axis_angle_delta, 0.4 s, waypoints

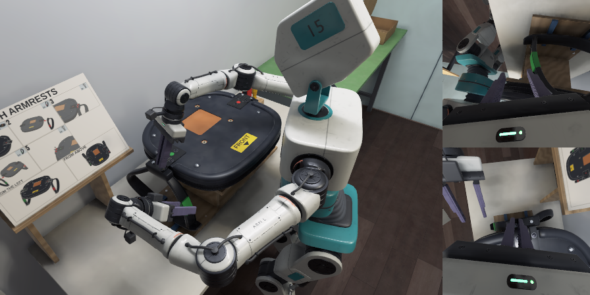R 538 166 326, 23 29 -93, 80 -60 1, 10. L 420 263 242, -36 -66 -66, 93 -22 -28, 60. Base. Camera 86 816 1057, 25 -71 -66, -95 -31 -3

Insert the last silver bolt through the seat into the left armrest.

right position: 0.0 0.1 -0.9; gripper: 0.0
left position: 0.0 0.0 0.0; rotation: 0.44 0.90 0.00 0.1
base: 0.0 0.0 0.0
